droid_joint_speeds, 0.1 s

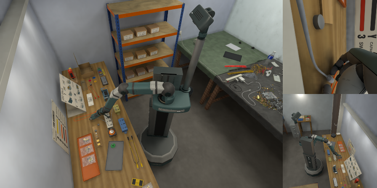R joints 89 86 67 -25 -55, 57 -706 1, -49 -44 -75, 67 -74 0, 14, tips 17 27 106, 18 67 107, 6 43 74. Torso joints 794. Base. Camera 866 -132 1311, -66 -6 -75, -9 100 0

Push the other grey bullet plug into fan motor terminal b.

[0.01, 0.03, -0.06, 0.03, -0.01, 0.86, 0.000, 0.000, 0.000, 0.000, 0.000, 0.000, 0.000, 0.000, 0.000, 0.000, 0.000, 0.000, 0.00]
